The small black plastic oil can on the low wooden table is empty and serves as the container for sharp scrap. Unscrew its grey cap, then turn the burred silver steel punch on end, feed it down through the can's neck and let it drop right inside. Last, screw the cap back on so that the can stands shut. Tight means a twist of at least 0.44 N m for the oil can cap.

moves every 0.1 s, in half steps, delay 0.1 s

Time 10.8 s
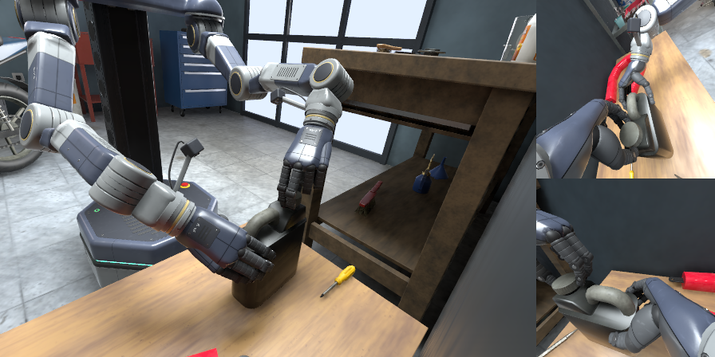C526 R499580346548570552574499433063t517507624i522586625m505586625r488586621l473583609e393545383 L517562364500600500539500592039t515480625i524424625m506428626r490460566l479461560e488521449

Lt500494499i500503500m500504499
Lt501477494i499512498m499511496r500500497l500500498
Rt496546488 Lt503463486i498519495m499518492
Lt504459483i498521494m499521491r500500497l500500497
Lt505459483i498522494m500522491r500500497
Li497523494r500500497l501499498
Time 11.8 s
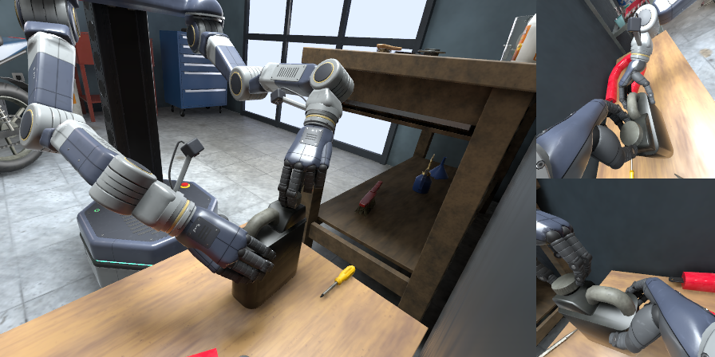C526 R499580346548570552574499433063t517507624i522586625m505586625r488586621l473583609e393545383 L518562364500600500539500592034t516477624i524426625m507431625r490460559l479459554e488521449

hold
Ll500499498
Rt495546488r501494500
L497500501500486500500r500499499l500499499
L497500503500470500500
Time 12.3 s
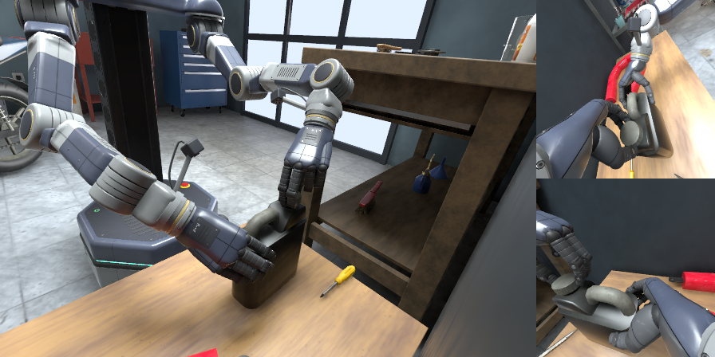C526 R499580346548570552574499433063t517507624i522586625m505586625r489587621l473583609e393545383 L518562364500600500538500593034t516477624i524426625m507431625r490459557l478459552e487523450

L497502503499464502500
L497502501500464500500i497521494r499499499
L497502501500466500500
L499502502500468500500t513459483
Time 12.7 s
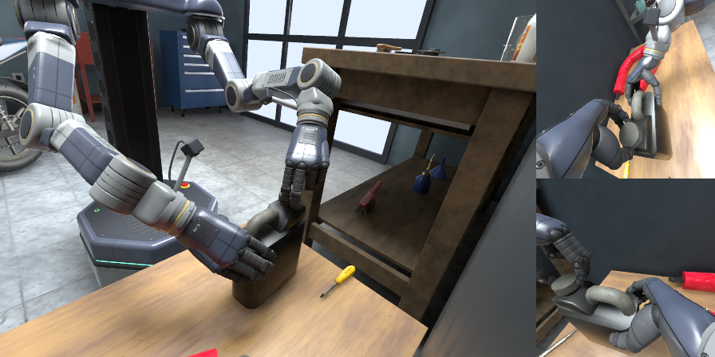C526 R499580346548570553574499433063t516508624i522586625m505586625r489587621l473583609e393545383 L517562364500600500512500599033t507476623i525428625m508430625r490458556l478458551e483532453

L500502500500472500500t516459482
L500502500502474501500t519460483m497523490
L500502500502474501500
L496502498500476500500t519460482i496520494m498520491
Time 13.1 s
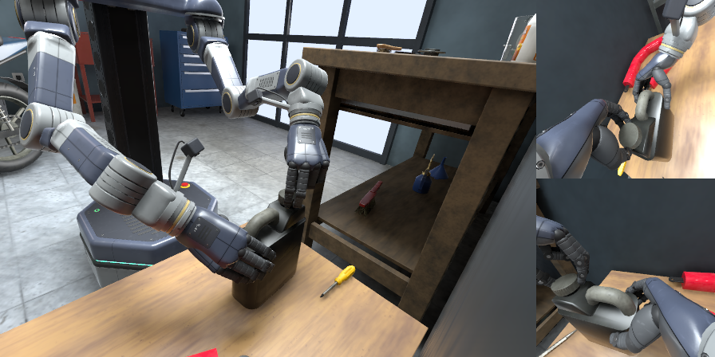C526 R499580346548570553575500433063t515507624i522586625m505587625r489587622l473583609e393545383 L517562365500600500492500600028t508475623i525428625m506435624r490457556l478458551e481536454

R498520506 L493502497500478500500i496521493m500513494
L493500497500476500500
Rt504546489r499494500 L493502497500474500500t516463483i498522493m500510496
L492506494502470501500t514466484i498525492m501503499
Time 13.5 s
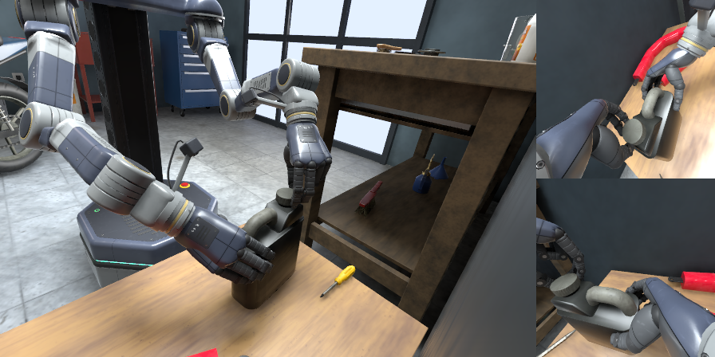C526 R499580345547570553575500433063t514508624i522586625m505587625r489587622l473583609e393544383 L518562365500600499476501597020t512470622i523427625m505443621r490457556l478458551e479538455

L492504494502466501500m501500501
L491504496500468500500
L489506495499482502500t512474488i498523493m500504498
L488506493
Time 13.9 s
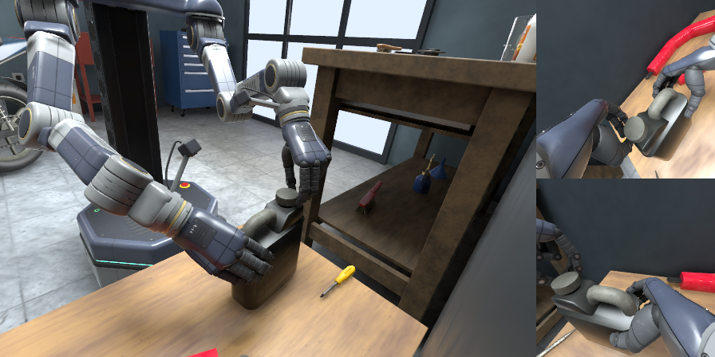C526 R498580344548570552574499433063t516508624i522586625m505587625r488587622l473583609e393544383 L518561365501600499451501587012t513464621i522429625m506445621r490457556l478458551e477539454

L488506493502500501500
hold
Lm500499500
L500500500500500500500t513470486i499527491m500505499
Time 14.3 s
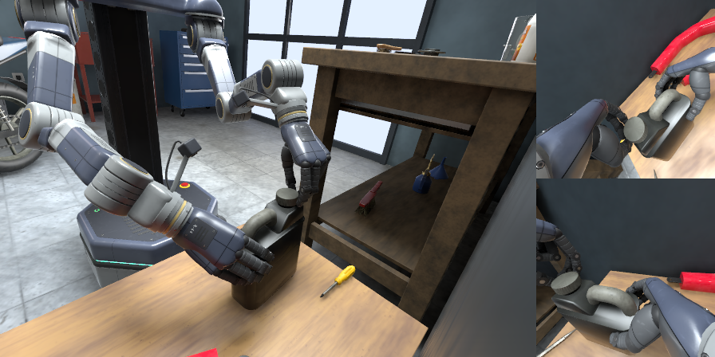C526 R498580344548570552574499433063t516508624i522586625m505587625r488587622l473583609e393544383 L518561365501600500450500587009t513464621i521430625m506450618r490457556l478458551e477539454

Lm500506499
Lt504472486i501521494m499506499
R506522518 Lt501481490i501513496m499506498
Lm500506498
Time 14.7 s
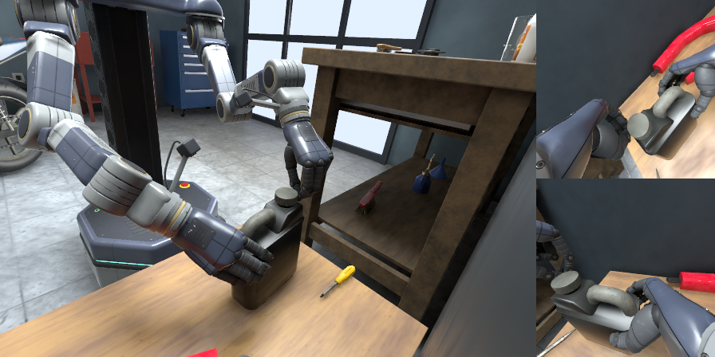C526 R498580344548570552574499433063t516507624i522586625m505587625r488587622l473583609e393544383 L520561366501600500449501586000t518448616i522444622m505454618r490457556l478458551e477539454

Lt502482490i498516494m500505498
Lt502482489m500505499
Lm499504499
Lt500492495i499509497m500497502r500500501l500501501
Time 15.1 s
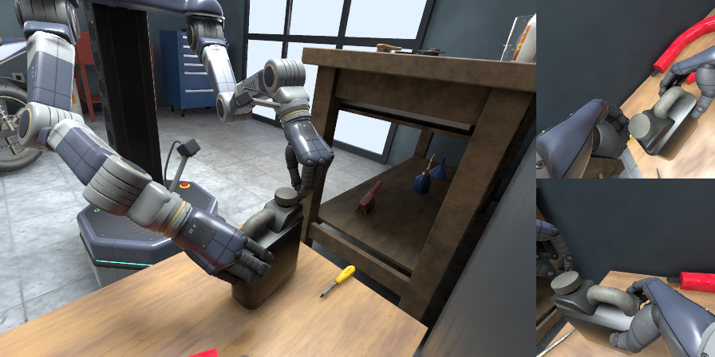C526 R498580344548570552574499433063t516507624i522586625m505587625r488587622l473583609e393544383 L520561366501600500449501586000t518447617i523443624m505458617r490457556l478458551e477539455

Lt498518505i502490502m501477508r500502506l500500503
Lt497540506i502476503m502462508r500502505l501502507
Lt497542506i502475503m501467507r500501507l501501504
Lt498529502i502474501m499478501
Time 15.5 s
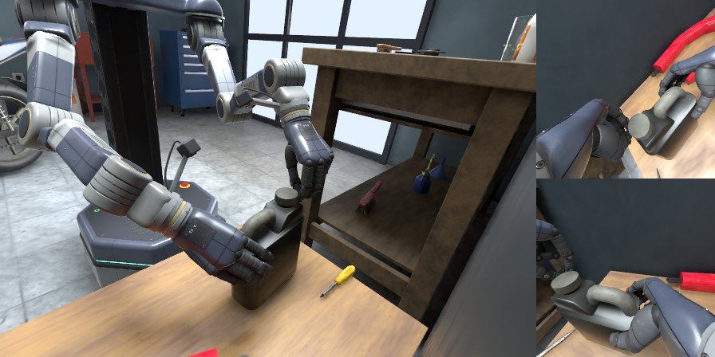C526 R498580344548570552574499433063t516508624i522586625m505587625r488587622l473583609e393544383 L520561366501600500449501586010t516463621i522437625m506438624r490459560l478459555e477539454

Lt500513500i500489499r500500504l500500502
Lt500504500i500498499
L500500500500502500500t501500501m500499500
L494502498499516502500i500503500
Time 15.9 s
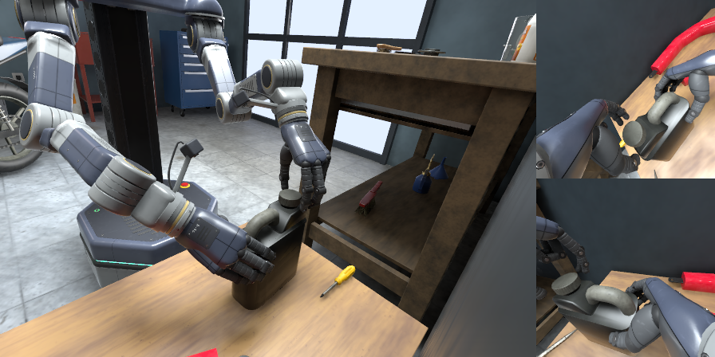C526 R499580345548570552574499433063t517508624i522586625m505587625r488587622l473583609e393545383 L518561365501600500450500587062t514492623i524413626m505417626r490460566l478460558e477539454

L489506495499534502500l501501501
L491506496500552500500t500499500
L496502500500568500500t500499500i500501499
L499500502500574500500m501500500
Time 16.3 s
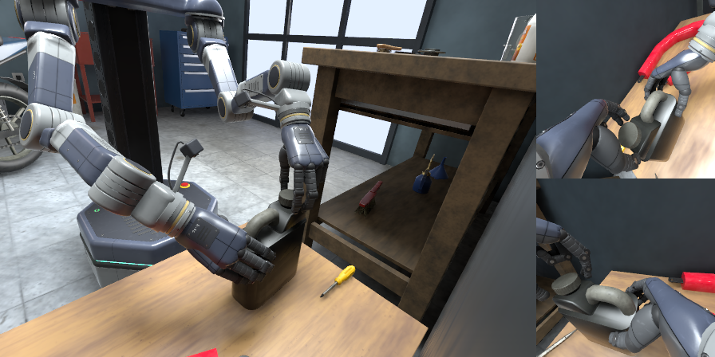C526 R499580345548570552574499433063t517508624i522586625m505587625r488587622l473583609e393545383 L517563364500600500479500598059t515490624i524416626m506417626r490460566l479461560e480537454

L502500501499574502500
L499500502499566502500
L499500502498552499500
L499500502498532499500
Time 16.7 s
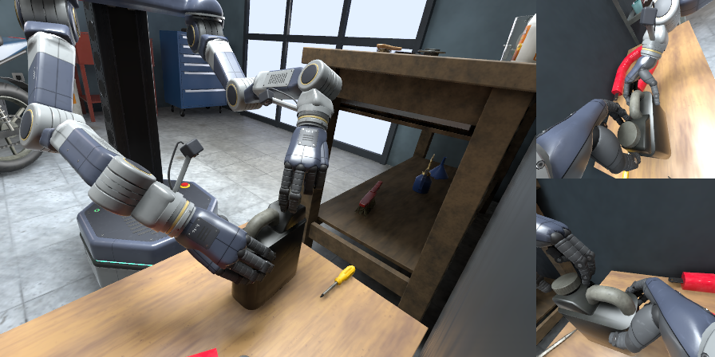C526 R499580345548570552574499433063t517508624i522586625m505587625r488587622l473583609e393545383 L517563364500600500527500596059t515490624i524417625m507417626r490460566l479461560e486527451

Rt500546489i498475497
L499500502
hold
hold
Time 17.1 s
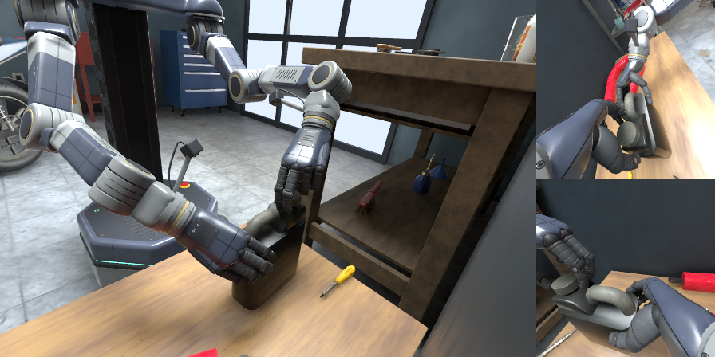C526 R499580345548570552574499433063t517508624i522586625m505587625r488587622l473583609e393545383 L516563365500600500540500592059t515490624i524417625m507417626r490460566l479461560e487523450

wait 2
L500502500
hold
L500500500
Rt499546488
hold
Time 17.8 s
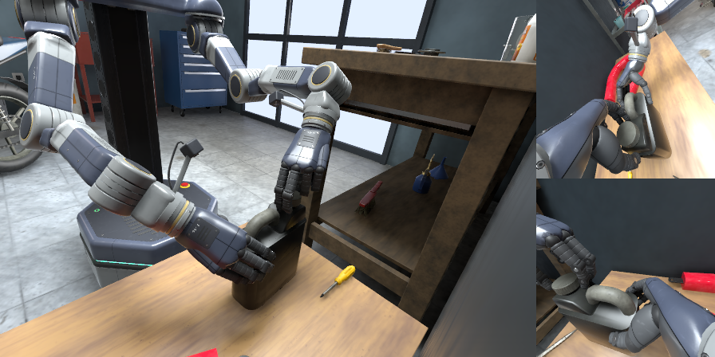C526 R499580345548570552574499433063t517508624i522586625m505587625r488587622l473583609e393545383 L517563364500600500540500592059t515490624i524417625m507417626r490460566l479461560e487522450

L500498500t500493500i500507500m500507500
R497520507 L499494497t500497500i499502500m500503499
L497492497t501485499i499507500m500507499r500500498l500500499
R497522507 Lt500496500i500505500m500505500r501500500l501500500
Lt500497500l500500501
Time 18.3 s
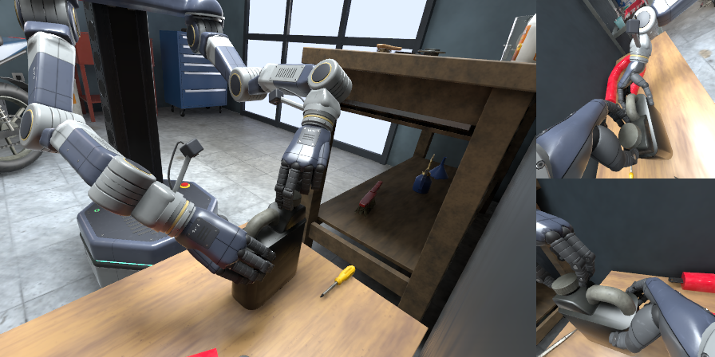C526 R499580345548570552574498433063t517508624i522586625m505587625r488587622l473583609e393545383 L516562364500600500540500592042t515481624i523424625m507424625r490460565l479461559e487521449

Lt500503500i500505500m500504500r500500501l500500501
Lt501487498i499506499m500505498r499500499l500500499
Lt502470492i498513497m499512496r500500497l501500497
Lt504459485i498519494m499517493r500500497
Lt504464488i499518496m499515495r500500497l501500497
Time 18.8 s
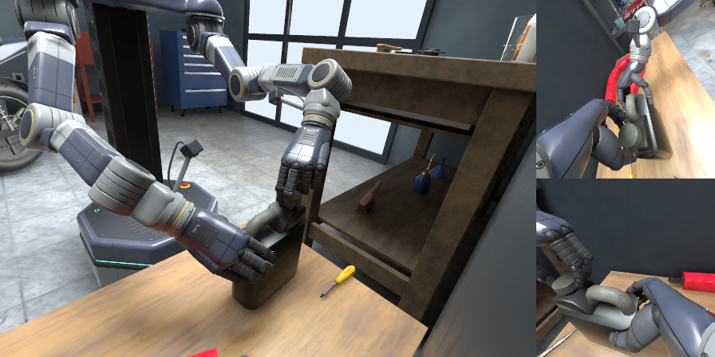C526 R499580345548570552574498433063t517508624i522586625m505587625r488587622l473583609e393545383 L516562364500600500540500592036t515479624i523427625m506429624r490460564l479461558e487522449

Lt504466488i499518495m500515495r500500497
Lt504461485i498521494m500517494r500500497l500500498
Rt498545489i499475497 Lt505459484i497522494m500518494r500500497l500500498
Lr500500497l500500498
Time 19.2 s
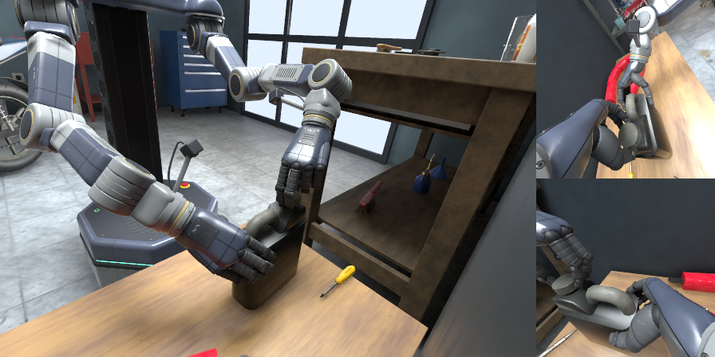C526 R499580345548570552574498433063t517508624i522586625m505587625r488587622l473583609e393545383 L516562364500600500540500592035t515479624i524428625m506429624r490460561l479461555e487521449

Lm499518493l500499498
Lt505460484i498521494m499517493r500499498l500499498
Lt503467489i498517495m499513495r500499498l500499498
Lt503470491i498515496m500512496
Lr499499499l500499499
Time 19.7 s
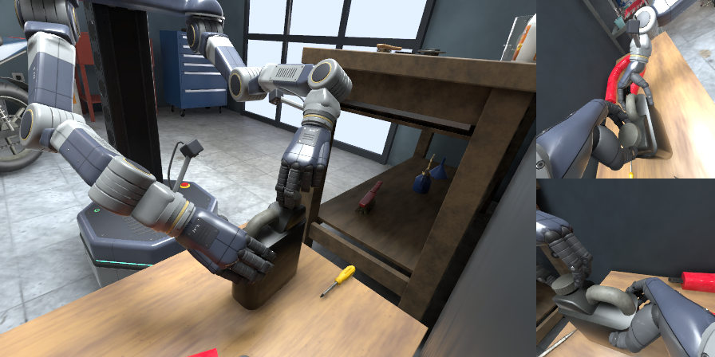C526 R499580345548570552574499433063t517508624i522586625m505587625r488587622l473583609e393545383 L516562364500600500540500592036t515479624i523428625m507430625r490459556l478459551e487521449

hold
Lr499498499l500499499
Li499515496m499512496
L499500502500494500500
Rt497546488 L497502501500480500500
L497502501500470500500
L497502501500464500500t506465489i498517496m500514495
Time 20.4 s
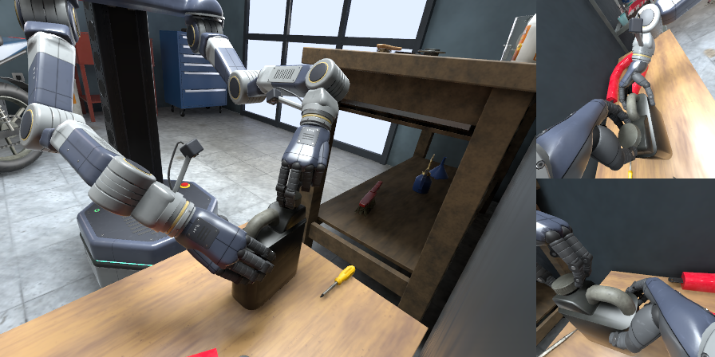C526 R499580345548570552574499433063t517508624i522586625m505587625r488587622l473583609e393545383 L516562364500600500530500595035t512479624i524429625m506429625r490457556l478458550e485527451

L497502501500464500500t509462486i497518495m500517494
L497504501500466500500t513458483i497519494m499520492
L499504502502468501500t516458483i497519494
L500502500502472501500t519458483
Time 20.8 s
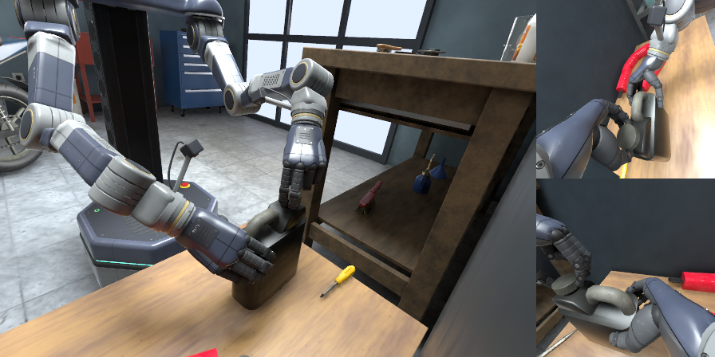C526 R499580345548570552574499433063t517508624i522586625m505587625r488587622l473583609e393545383 L515562364500600499505501600034t504478623i525431625m507428625r490457556l478458550e482534453

L500502500500474500500t521458483
L498502499500474500500
L498502499502474501500t523459483i495519494
L501502498500474500500
